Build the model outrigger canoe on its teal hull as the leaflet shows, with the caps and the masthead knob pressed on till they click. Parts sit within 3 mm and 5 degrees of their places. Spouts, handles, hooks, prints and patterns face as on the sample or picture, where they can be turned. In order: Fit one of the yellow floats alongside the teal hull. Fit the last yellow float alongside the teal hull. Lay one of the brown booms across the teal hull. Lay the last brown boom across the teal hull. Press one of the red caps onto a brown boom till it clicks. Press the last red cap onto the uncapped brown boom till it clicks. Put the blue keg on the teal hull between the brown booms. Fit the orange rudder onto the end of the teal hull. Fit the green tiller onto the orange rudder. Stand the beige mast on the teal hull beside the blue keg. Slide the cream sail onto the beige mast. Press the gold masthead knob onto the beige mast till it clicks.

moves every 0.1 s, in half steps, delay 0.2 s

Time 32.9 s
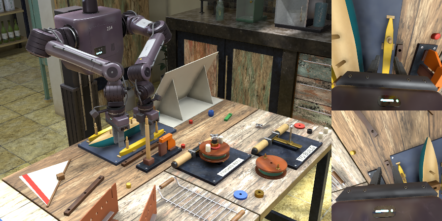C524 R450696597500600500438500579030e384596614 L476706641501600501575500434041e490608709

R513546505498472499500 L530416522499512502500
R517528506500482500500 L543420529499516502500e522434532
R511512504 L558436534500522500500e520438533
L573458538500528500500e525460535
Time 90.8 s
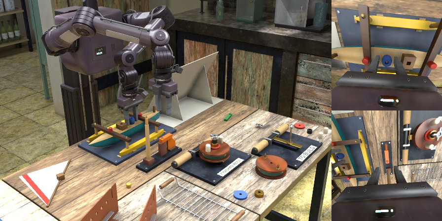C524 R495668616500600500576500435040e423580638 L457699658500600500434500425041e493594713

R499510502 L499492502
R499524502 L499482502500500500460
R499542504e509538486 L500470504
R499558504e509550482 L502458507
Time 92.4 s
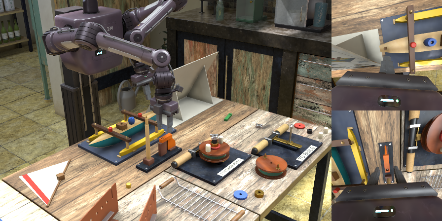C524 R495688616500600501576500435040e425593633 L477685690518598494419511442000e508579739

hold
hold
hold
hold
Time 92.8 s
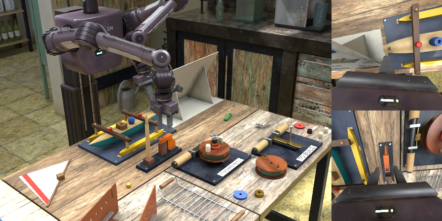C524 R495688616500600501576500435040e425593633 L478686692519598494419512443000e509579740

hold
hold
L496500500
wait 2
L499498502
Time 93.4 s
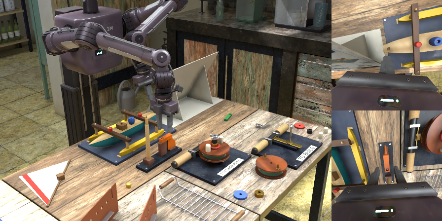C524 R495688616500600501576500435040e425593633 L478686692519598494419512443000e509579740

hold
L500498504
L505498508
L511498515
L516498521
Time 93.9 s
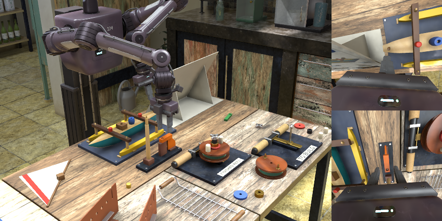C524 R495688616500600501576500435040e425593633 L479686692519598494419512443000e509579741

L519500524e510496525
L521500525
L512500526
L498500529
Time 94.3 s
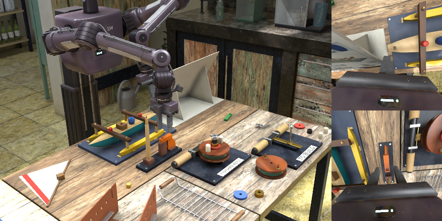C524 R495688616500600501576500435040e425593633 L483686697519598494419512443000e512578746

L484502532
L472506534
L474514535
L487522536
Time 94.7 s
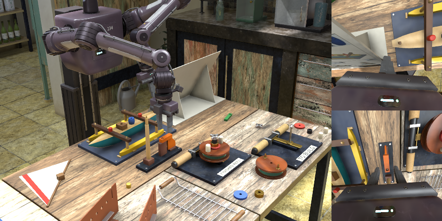C524 R495688616500600501576500435040e425593633 L481686702519598494419512443000e512578749

L501528537
L509532540
L511532538
L512532537
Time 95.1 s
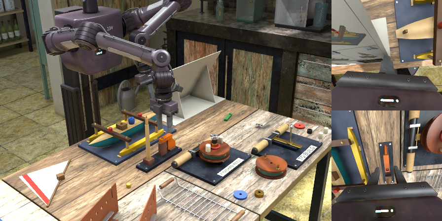C524 R495688616500600501576500435040e425593633 L480693711519598494419512443000e515582750

L514526525e519530524
L518516509e515530523
L522510493e512524519
L525506484
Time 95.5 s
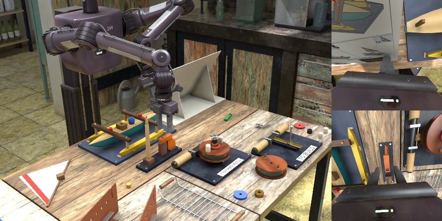C524 R495688616501600500576500435040e425593633 L482698716519598494419512443000e518586754

L524502481
L518500486
L509500493
hold
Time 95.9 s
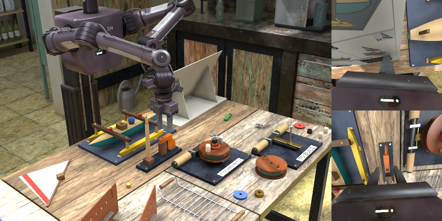C524 R495688616500600500576500435040e425593633 L487699713519598494419512443000e519589758

hold
hold
L498500499
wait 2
R497506501
R497514501e508518501
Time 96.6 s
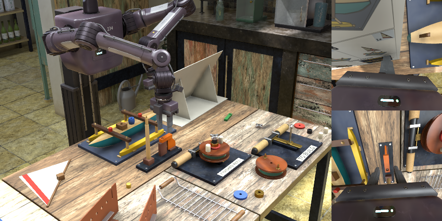C524 R495688616500600500576500435040e425593633 L488699713519598494419512443000e520589758

R496526500497500501500e511530500
R496532499e511534500
R498534499
R497530501
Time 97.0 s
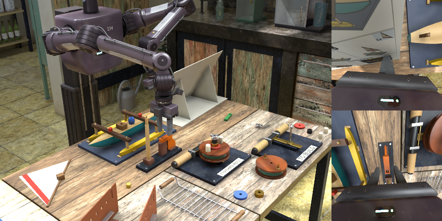C524 R495692616500600500576500435040e425596633 L488699713519598494419512443000e520589758

R497520501
R497512501
hold
hold
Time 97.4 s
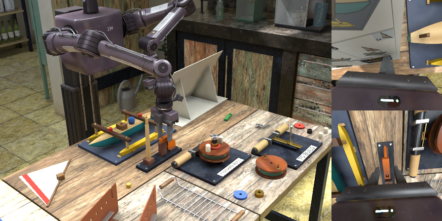C524 R495698616500600499576500435040e426601632 L488698713519598494419512443000e519589758

R497498501500500500460
hold
hold
hold
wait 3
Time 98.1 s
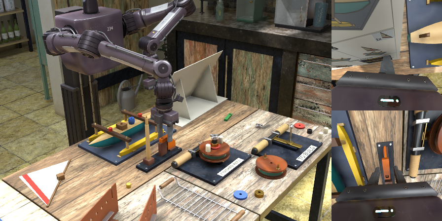C524 R495698616500600499576500435026e426601632 L488699713519598494419512443000e519589758

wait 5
R496498500
hold
hold
L492500505500500500538
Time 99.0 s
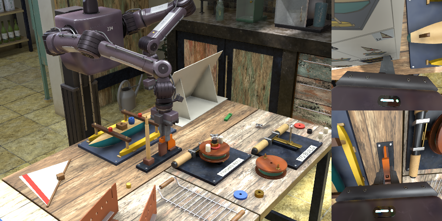C524 R495698616500600499576500435016e426601632 L488699713519598494419512443000e519589758

L486498510
L480492514
L477482515500498500500
L485460507500494500500
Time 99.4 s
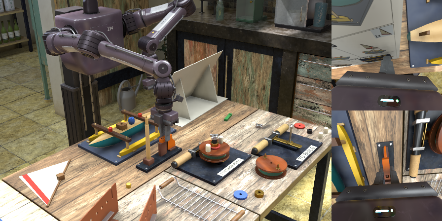C524 R495698616500600499576500435016e426601632 L487699714519598494419512443000e519589757

L495438496498492499500
L508418484497490501500
L519402473499486504500e484450549
R497492501 L525394467499484504500e474440546
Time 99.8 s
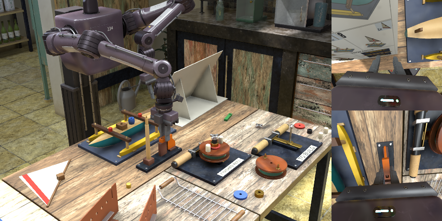C524 R495698616500600500576500435016e426601632 L484688715519598494421512439038e517582762

R497482501 L527392463497486501500e464436538
R497470501 L527392463497486501500e460438532
R496460505 L526392465499484502500e457440524
R496448518 L530398466499482504500e454444515
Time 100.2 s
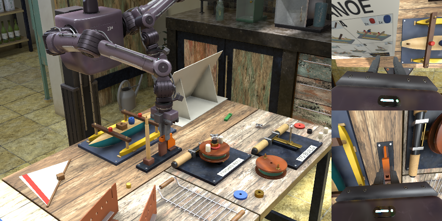C524 R495697616500600499576500435016e426600632 L490668708518598494428509432038e512571770

R496440533 L538410467497480503500e459454508
R497436552 L555430467497474503500e476476495
R497440571 L571454469496466505500e494494483
R495448586 L590480470496458505500
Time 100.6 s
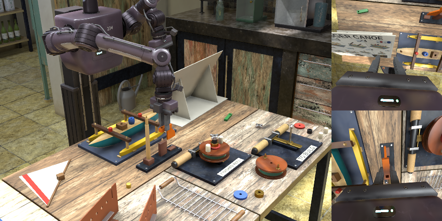C524 R495686619500600499576499435016e424593632 L497646700516598495438506422038e503559775

R496456597e500466517 L600502473494452504500
R494472602e507470522 L600520480493448506500
R491486608e511480521 L595536487493448506500
R490498612 L586556498496448505500
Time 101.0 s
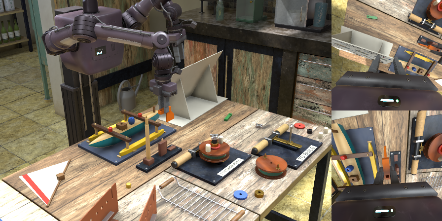C524 R494673640500600499576499435016e422583635 L519641693513599496469500405038e505561769

R488506611 L576572507496446505500
R488512606 L568584513496446505500
R488514600 L563592520496448505500
R484522588 L561596521496448505500
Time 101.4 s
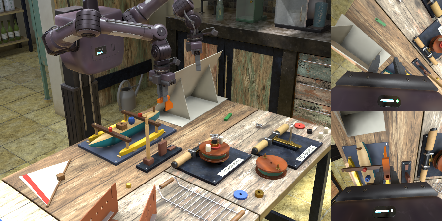C524 R493674664500600499576499435016e426583640 L538654692509600497509497400038e512571765

R478530575 L559596520499448504500
R474536558 L559594518499448504500
R473536543 L558594517499446504500e527580480
R476534529 L559594520499446504500
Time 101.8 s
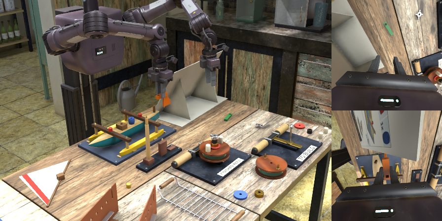C524 R489680683500600499576500435016e431587643 L552675697505600499547496412038e519585763

R481528521 L559592520499448504500
R484522513 L551580517499456504500e509578465
R487516506 L541568515501462503500
R490508503 L528550511499472502500
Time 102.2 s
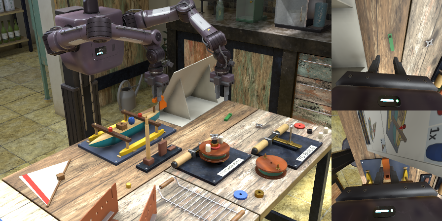C524 R485687689500600499576500434016e433590644 L566696701502600500578498438038e523602758

L518528504500482500500
L507510503
hold
R498498499 L496498500
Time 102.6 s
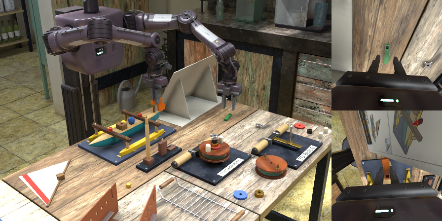C524 R484689689500600499576500435016e433591643 L572706703500600500588500453038e523609754

hold
hold
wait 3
R496498499 L493496502
hold
